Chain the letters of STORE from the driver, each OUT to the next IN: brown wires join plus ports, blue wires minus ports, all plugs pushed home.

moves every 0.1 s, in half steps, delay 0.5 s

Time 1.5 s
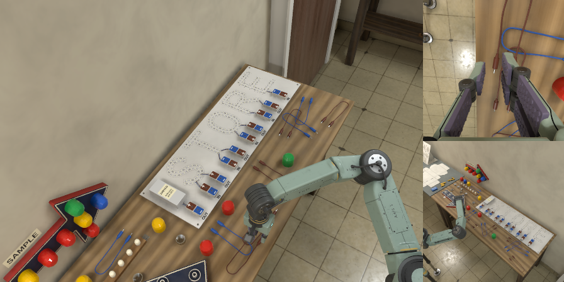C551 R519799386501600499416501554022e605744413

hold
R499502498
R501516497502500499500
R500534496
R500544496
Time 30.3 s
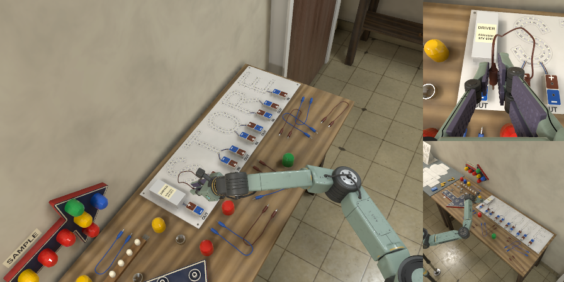C551 R464788427438568540552497586011e588771414

hold
hold
R503504501
R502508499
R502510499
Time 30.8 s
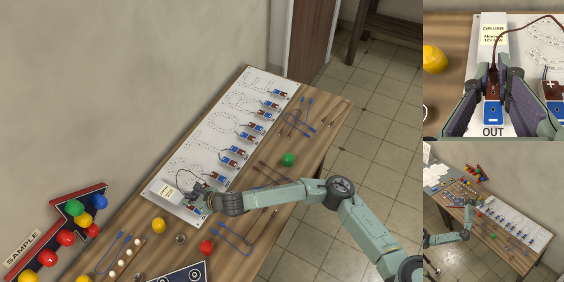C551 R458802426432559544555501584011e587782414

R500510500
R500510500
R500510500
R502508499
hold
R502502499
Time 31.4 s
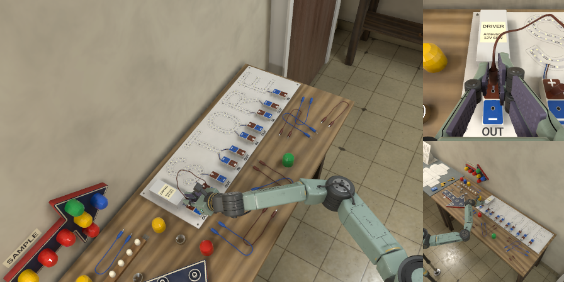C551 R458804426432559544555500584011e587783414

R502504499
hold
hold
R505502496498500494500
R509500495493500488500
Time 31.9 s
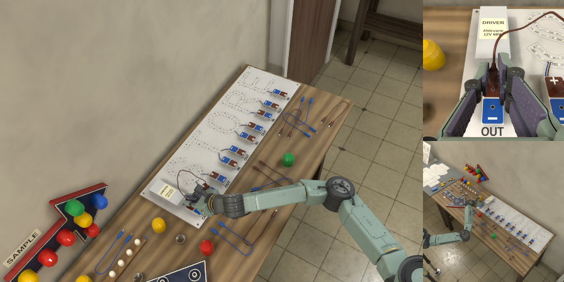C551 R458805426432559544555501584011e588784414

R509500495488500481500
R505502496484502474500
R502504499479502467500
R500502500475500462500
R498502501475500462500
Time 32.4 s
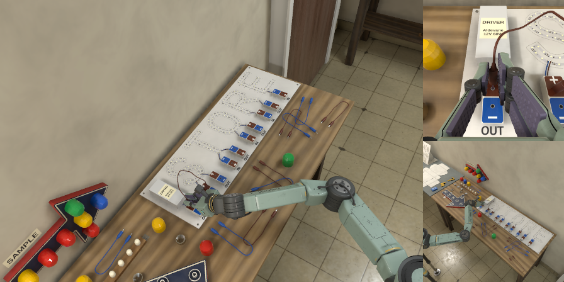C551 R459805426433560544555500584012e588784414

R497500503478500465500
R496500501483500472500
R496500501488500481494
R498500501495500491494
R501498502499500498494
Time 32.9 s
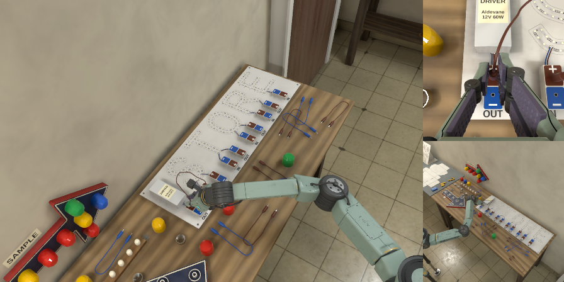C551 R460805425451581532555500584012e578775410

R501498502
hold
hold
R500502500503500501500
R501506497505500502500
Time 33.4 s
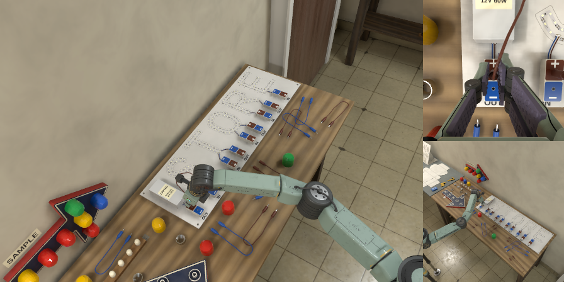C551 R459806426470594519555500584011e564769401

R502512499
R500518500
R500522500
R500528500
R500532500
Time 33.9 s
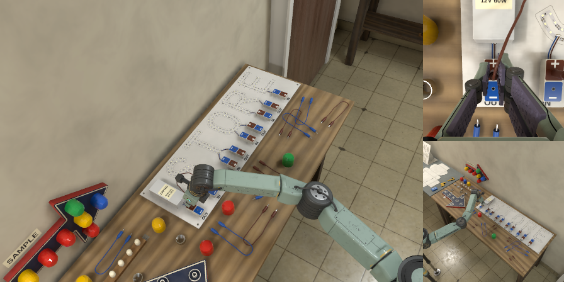C551 R459806426470593520555500584010e564769401

R500534500
hold
hold
R500512500
R500498500
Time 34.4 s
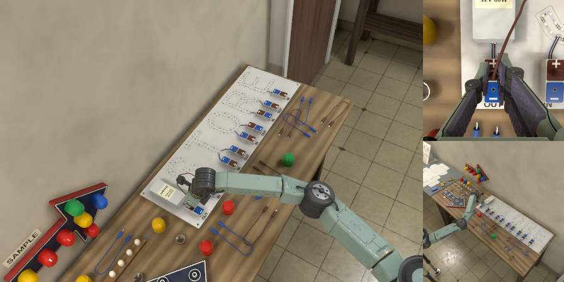C551 R459807425468592522555499584010e566770402

R500496500
hold
hold
R502494499500500500510
R502494499500500500507
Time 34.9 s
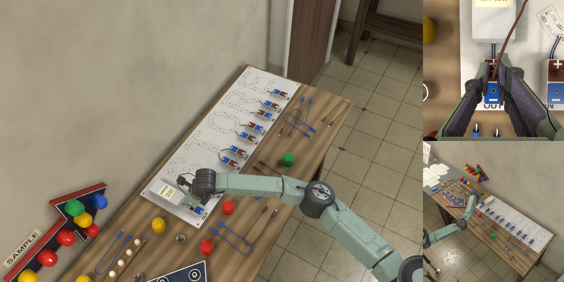C551 R459808425468592522555499584010e566771402

hold
hold
R503494497
R508480493
R520456486500500500504
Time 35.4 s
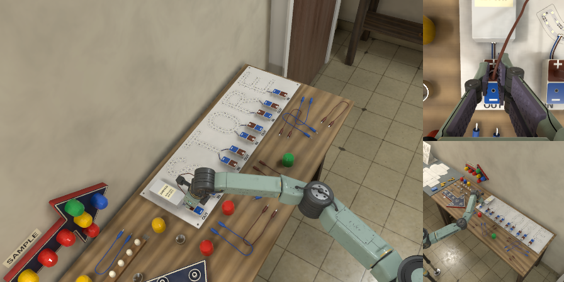C551 R459808426469593521555499584013e565770402

R536438476
R550426468497500499500
R557424464496500495500
R562428460492500490500e525470510
R563432457491500488500
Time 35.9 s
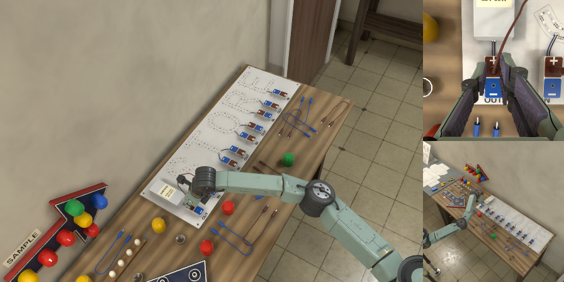C551 R460804424469593521555499584018e566769402

R562436460492500490500e526460505
R558442461493500492500e531446503
R548454469495500493500
R533470479496500495500
R518484487
